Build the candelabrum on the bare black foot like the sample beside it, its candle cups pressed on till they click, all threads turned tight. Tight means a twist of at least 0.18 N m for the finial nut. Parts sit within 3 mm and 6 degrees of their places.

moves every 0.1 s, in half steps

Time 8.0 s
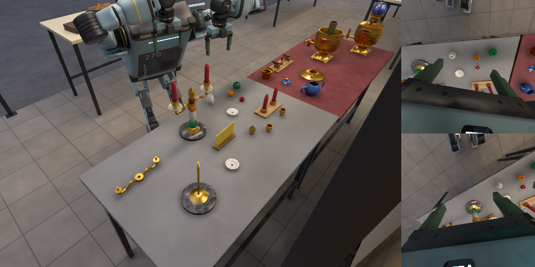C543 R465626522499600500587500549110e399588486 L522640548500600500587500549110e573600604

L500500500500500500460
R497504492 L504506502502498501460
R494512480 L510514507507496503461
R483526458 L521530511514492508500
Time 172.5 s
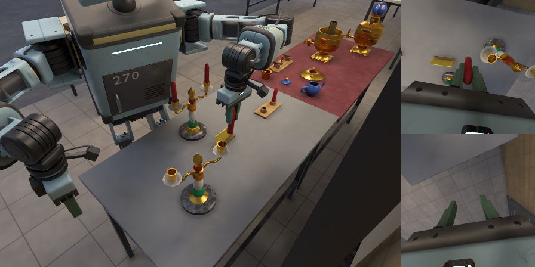C543 R426636330500600499563499422054e355596358 L525632404500600501428500430018e569584470

L454466415e457478414
L465472435
L477480457498500499500
L489492480
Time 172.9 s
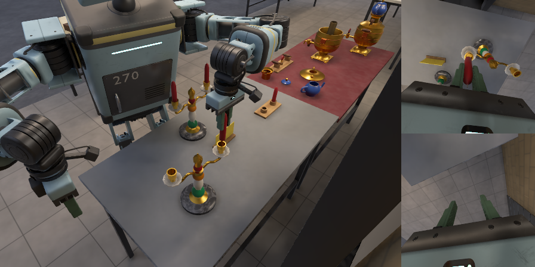C543 R426636330500600499563499422054e355596358 L518627391500600501428500430018e561580456

hold
hold
hold
hold
L500510500
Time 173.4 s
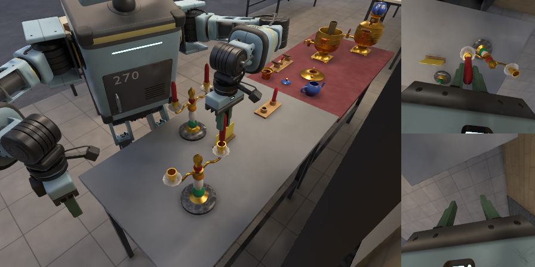C543 R426636330500600499563499422054e355596358 L518627391500600500428500430018e561580455

L499520502
L499524502
L500520500
L500518500
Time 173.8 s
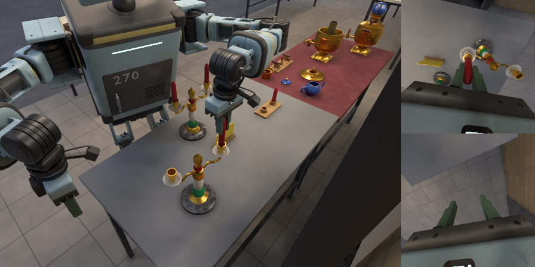C543 R426636330500600499563499422054e355596358 L518631391500600500428500430018e561583455

L500520500
L500520500
L500518500
L500516500
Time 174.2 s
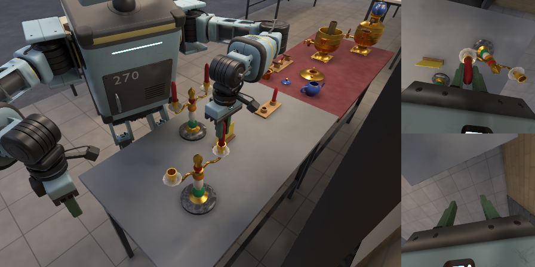C543 R426636330500600499563499422054e355596358 L518635391500600500428500430018e561585455

L500516500
hold
hold
hold
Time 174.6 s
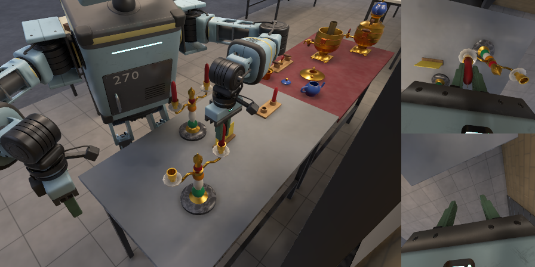C543 R426636330500600499563499422054e355596358 L518637391500600500428500430018e561586455

L500506500500500500521
hold
hold
hold
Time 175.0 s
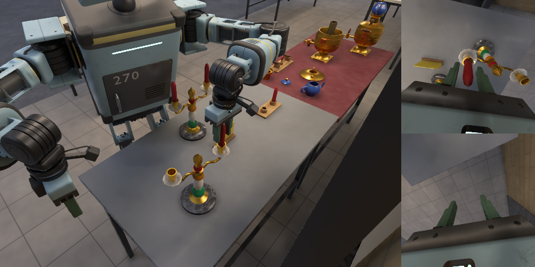C543 R426636330500600499563499422054e355596358 L518638391500600500428500430039e561586455

hold
hold
L500490500
L500474500
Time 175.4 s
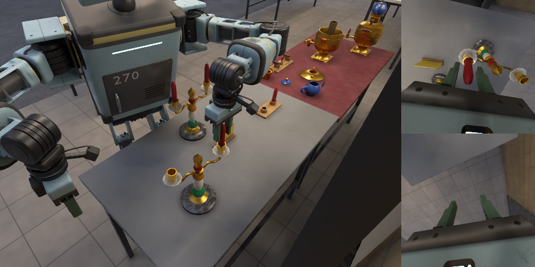C543 R426636330500600499563499422054e355596358 L518636391500600500428500430039e561586455

L502450501
L502428501e494456499
L508416512500498500500
L518416534
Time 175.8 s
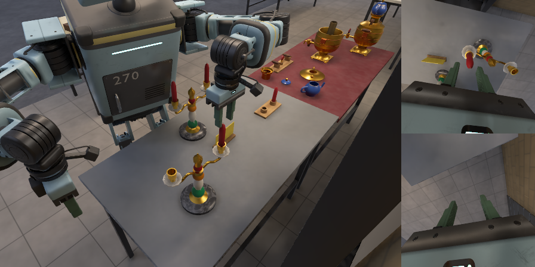C543 R426636330500600499563499422054e355596358 L519621393500600500429500430039e561578456

L533422556500496500500
L542428569500496500500
L545434576502496501500
L546438579502496501500e523468582
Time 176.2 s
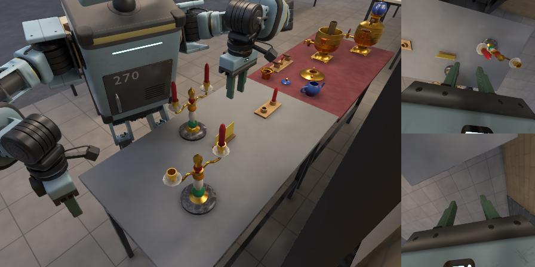C543 R426636330500600499563499422054e355596358 L528605408500600500431500428039e567573469

L549448582502494501500e521468592
L553462589500494500500e519482596
L556484592500496500500
L558506593502496501500
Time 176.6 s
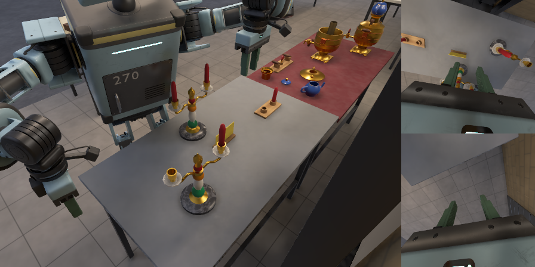C543 R426636330500600499563499422054e355596358 L540599427500600500434500425039e571570490

L555526589502494501500
L552544586
L549556582501496498500
L546562579501494498500
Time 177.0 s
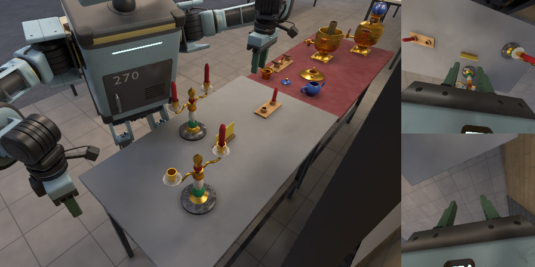C543 R426636330500600499563499422054e355596358 L551609445500600500437500423039e573579512

L546564579500494500500
L546564579
L546564579500496500500
L547564577
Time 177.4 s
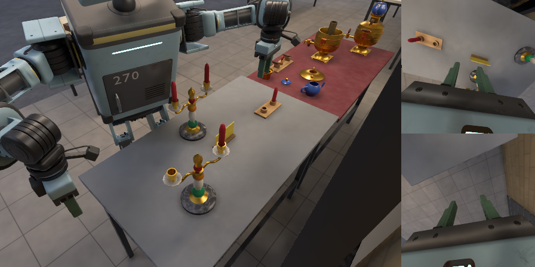C543 R426636330500600499563499422054e355596358 L561623462500600500439500421039e568589534

L548564580503496499500
L546564579503494499500
L546564579500494500500e448526573
L546564579500496500500
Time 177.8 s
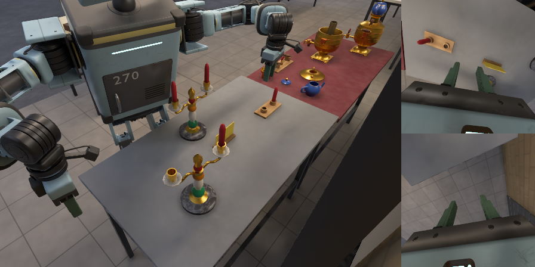C543 R426636330500600499563499422054e355596358 L572637479499600500442500418039e558594551

L547564577500496500500
L546564579501496498500
L546564579501496498500
L546564579501494498500e458510536
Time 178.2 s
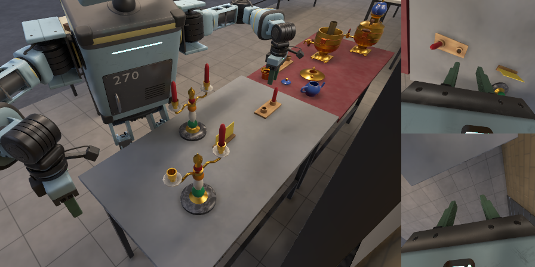C543 R426636330500600499563499422054e355596358 L582651495500600500445500417039e547596563

L548564580e463510530
L546564579500496500500e471508522
L546562579500496500500e478504516
L545560576501496498500e484504511
